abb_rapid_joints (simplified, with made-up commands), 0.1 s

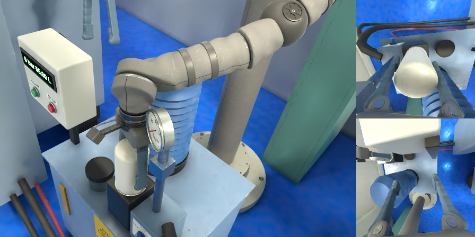R joints 83 40 -95 97 -114 72 -154, 582 -121 388, 16 30 -94, 20 -94 -27, 95. L joints 60 8 -62 32 80 -90 38, 680 181 200, 3 1 -100, -17 -99 -2, 92. Camera 954 569 791, -55 -52 -66, -76 64 12
T_ROB_R: MoveAbsJ [83.3,40.4,-95.2,96.8,-114.3,71.8,-153.6], v10, fine, tool0;
T_ROB_R: g_MoveTo 95.4;
T_ROB_L: MoveAbsJ [60.2,8.1,-61.7,31.9,80.2,-90.0,37.8], v10, fine, tool0;
T_ROB_L: g_MoveTo 92.0;

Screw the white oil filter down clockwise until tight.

T_ROB_L: MoveAbsJ [60.0,7.9,-60.8,31.8,79.4,-90.0,71.7], v40, fine, tool0;
